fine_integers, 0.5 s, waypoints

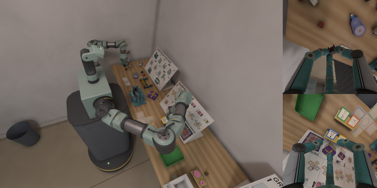R 463 -338 221, 0 0 -100, 0 100 0, 44, tips 0 -30 146, 26 15 147, -26 15 147. L 369 503 136, 0 0 -100, 84 -55 0, 15, tips 0 25 148, 9 -7 147, -9 -6 147. Base. Camera 40 -667 1008, 29 60 -75, 92 -39 4
46301,-33762,22092,-8,-31414,55,4385,0,-3004,14638,2574,1507,14663,-2582,1508,14667,36861,50317,13553,-27650,-14911,-85,1508,0,2486,14759,888,-655,14693,-861,-640,14710,0,0,0

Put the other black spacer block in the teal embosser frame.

46278,-33832,22069,-5,-31387,-7,4398,0,-2950,14646,2606,1525,14673,-2614,1526,14676,36747,44933,17553,-28480,-13299,-53,10,0,632,13932,784,632,14327,-872,551,14425,52,-12,-3
